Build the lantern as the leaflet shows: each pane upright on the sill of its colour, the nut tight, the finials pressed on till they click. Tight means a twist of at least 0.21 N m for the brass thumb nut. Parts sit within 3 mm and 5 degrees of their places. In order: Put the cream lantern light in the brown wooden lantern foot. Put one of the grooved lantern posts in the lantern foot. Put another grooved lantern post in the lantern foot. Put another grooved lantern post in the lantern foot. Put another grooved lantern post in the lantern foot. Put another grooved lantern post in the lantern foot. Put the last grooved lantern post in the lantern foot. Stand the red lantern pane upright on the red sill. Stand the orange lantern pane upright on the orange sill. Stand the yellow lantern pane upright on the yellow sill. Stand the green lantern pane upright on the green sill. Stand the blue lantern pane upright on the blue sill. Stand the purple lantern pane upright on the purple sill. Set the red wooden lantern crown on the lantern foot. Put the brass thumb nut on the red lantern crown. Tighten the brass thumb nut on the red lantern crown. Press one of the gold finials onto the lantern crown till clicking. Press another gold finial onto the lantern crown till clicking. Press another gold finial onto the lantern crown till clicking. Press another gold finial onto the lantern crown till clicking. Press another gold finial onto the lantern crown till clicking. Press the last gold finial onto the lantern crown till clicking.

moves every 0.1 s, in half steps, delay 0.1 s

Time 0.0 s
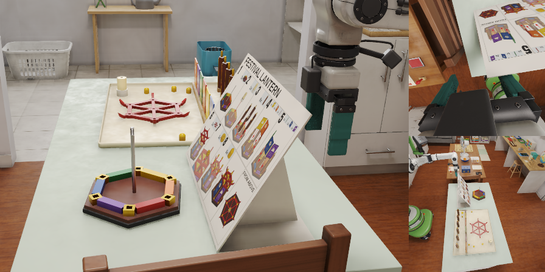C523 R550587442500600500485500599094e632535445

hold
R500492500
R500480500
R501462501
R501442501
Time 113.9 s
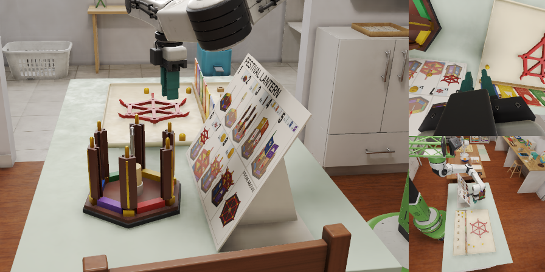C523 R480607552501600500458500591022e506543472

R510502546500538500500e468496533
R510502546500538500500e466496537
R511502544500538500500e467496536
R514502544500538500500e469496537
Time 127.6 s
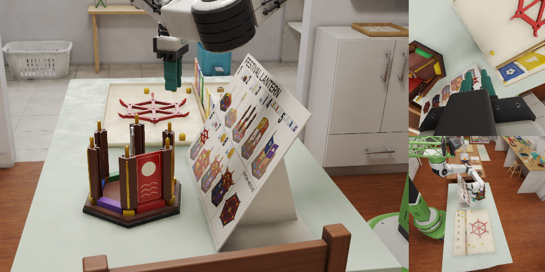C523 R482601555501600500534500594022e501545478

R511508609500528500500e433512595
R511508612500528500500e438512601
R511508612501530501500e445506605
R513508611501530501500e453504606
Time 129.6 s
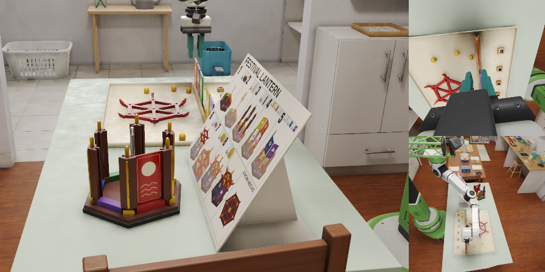C523 R494610669501600499598500519022e493540588

R500500533503508500500
hold
hold
hold
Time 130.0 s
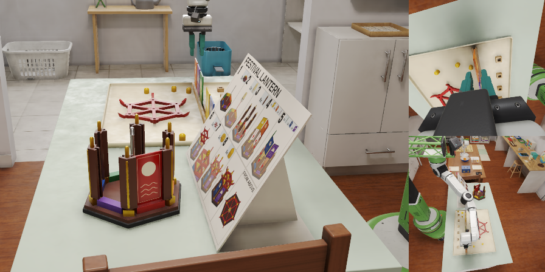C523 R495611677501600500599499512022e499538595

R499510501
R499522501
R499532501500500503500
R499538501
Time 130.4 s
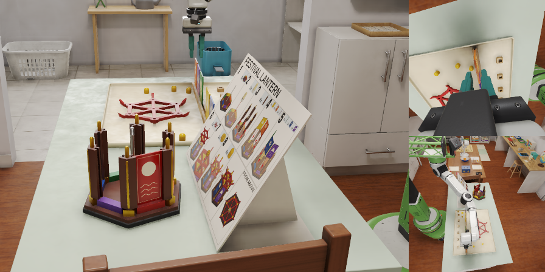C523 R494614677500600500599500512022e500540596

R500536500
R500526500
R500512500
hold
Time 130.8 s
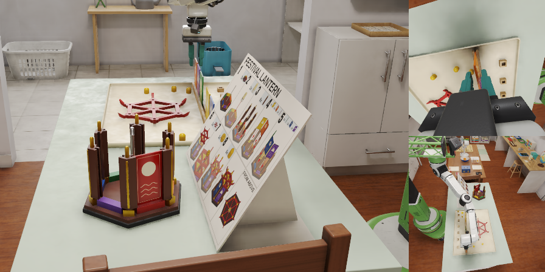C523 R494621677499600500599501512022e503543597

hold
R500500500500500500478
hold
hold
hold
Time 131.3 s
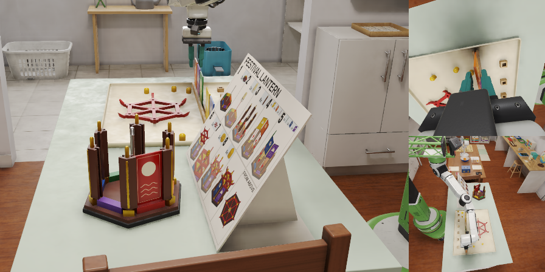C523 R494621677499600500599501512022e502543597

hold
hold
hold
hold
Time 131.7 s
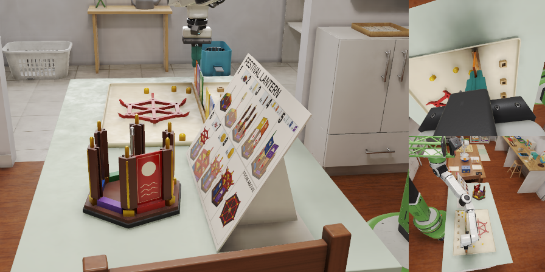C523 R494621677500600500599500512003e503543597

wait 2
R500482500
R500462500
R499440501
R499424499e476460495
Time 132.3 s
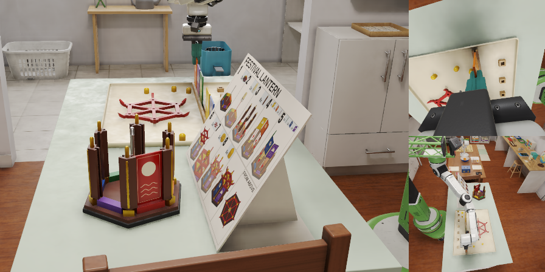C523 R495617677500600500599500512003e501542596

R500406500e475450493
R500394497499502499500e476450492
R501390486e472452485
R498398469e464456470
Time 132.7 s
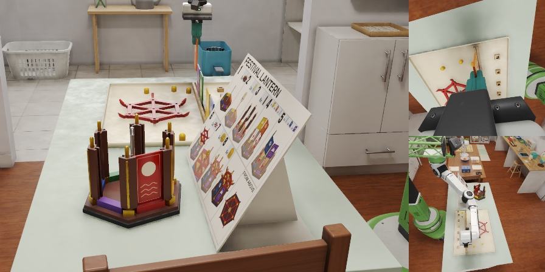C523 R494595676499600500599501511003e494530593

R497428438500502500500e451476441
R495458409e444494416
R494480391499502499500e445508396
R493492387499502499500e453512396
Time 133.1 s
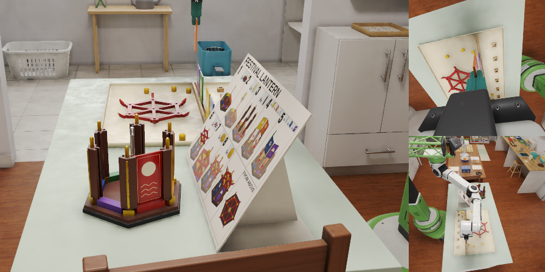C523 R493582664499600501599501510003e486526582

R495498385e462516394
R495498385499502499500e469514393
R493498387e476512394
R493496387e483510393
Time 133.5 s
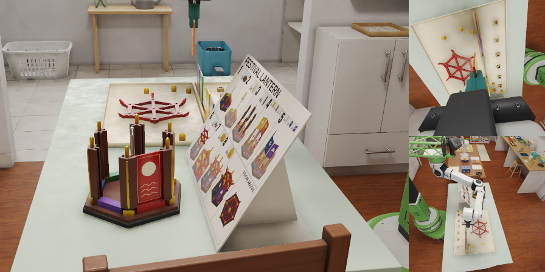C523 R492580640499600501600501509003e477529559

R496496387499502499500e490510392
R496498387e497508391
R493498387499502499500e504508390
R493496387e511506389
